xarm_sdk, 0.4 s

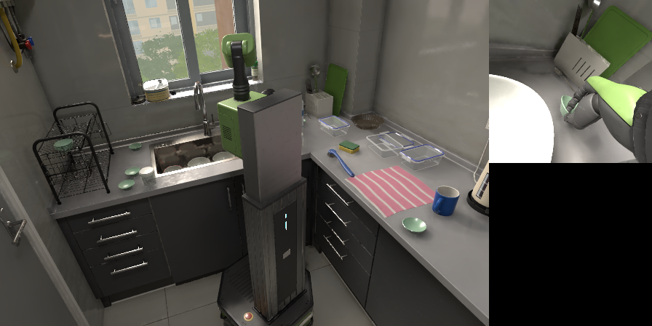R 445 -735 861, -1 -14 -99, -5 -99 15, 0, tips 16 40 123, 20 55 125, 2 51 123, -10 40 59. Base. Camera -882 725 1710, 69 -52 -51, -64 -76 -8
arm.set_servo_cartesian([444.5, -734.8, 860.7, 171.7, 0.1, -3.2])
arm.set_gripper_position(0)
arm.move_thumb(15.6, 39.9, 123.1)
arm.move_index(19.7, 55.1, 125.3)
arm.move_middle(1.6, 50.8, 123.4)
arm.move_ring(-9.8, 40.2, 58.6)
base.move(0.0, 0.0, 0.0)

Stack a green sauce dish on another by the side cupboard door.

arm.set_servo_cartesian([453.3, -721.1, 919.1, 170.8, 0.3, -5.2])
arm.move_thumb(18.9, 69.9, 107.8)
arm.move_index(19.6, 35.5, 115.5)
arm.move_middle(4.6, 40.5, 117.3)
arm.move_ring(-9.9, 41.5, 56.1)
base.move(-0.1, 0.0, 0.0)
